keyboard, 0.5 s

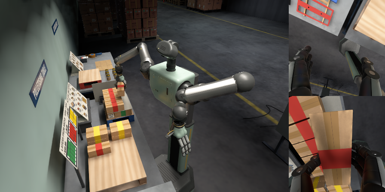R -288 1009 1721, 1 100 -1, 100 -1 9, 66, tips 0 -45 145, 23 39 146, 0 39 147, -23 39 147. L 160 812 725, 0 100 0, -60 0 80, 126, tips 0 76 145, 23 -74 147, 0 -74 147, -23 -74 147. Base. Camera 1364, -2 55 84, 100 3 0

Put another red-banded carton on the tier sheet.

R> d14 f58 w99 q10 x15
